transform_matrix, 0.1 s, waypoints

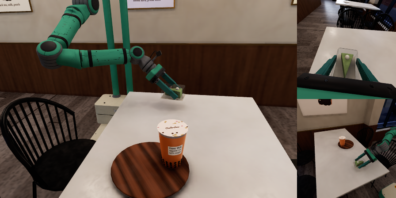R 329 546 828, 12 75 -64, 99 -16 0, 80. Camera 1274 594 1249, -88 -18 -43, -19 98 -3
matrix: 0.103 0.987 0.124 0.329 0.636 -0.161 0.755 0.546 0.765 0.001 -0.644 0.828; gripper: 0.080

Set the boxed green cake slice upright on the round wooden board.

matrix: 0.211 0.946 0.247 0.425 0.609 -0.325 0.724 0.505 0.765 -0.002 -0.644 0.828; gripper: 0.075
